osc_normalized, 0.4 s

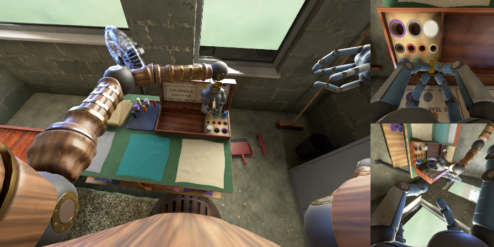R 609 -503 1243, 17 81 -56, 67 33 67, 40, tips 0 -30 179, 146 0 157, 0 30 179, -146 0 157. L 649 -113 933, 0 -1 -100, -69 72 -1, 24, tips 0 22 179, 22 0 178, 0 -22 178, -22 0 179. Camera 105 -1 1630, 53 4 -85, 7 -100 0

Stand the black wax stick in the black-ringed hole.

[0.000, 0.000, 0.000, 0.000, 0.000, 0.000, 0.59, 0.000, 0.000, 0.000, 0.000, 0.000, 0.000, 0.000, 0.000, 0.000, 0.000, 0.000, 0.000, -0.154, 0.219, 0.119, 0.000, 0.000, 0.000, 0.76, 0.000, 0.000, 0.000, 0.000, 0.000, 0.000, 0.000, 0.000, 0.000, 0.000, 0.000, 0.000]
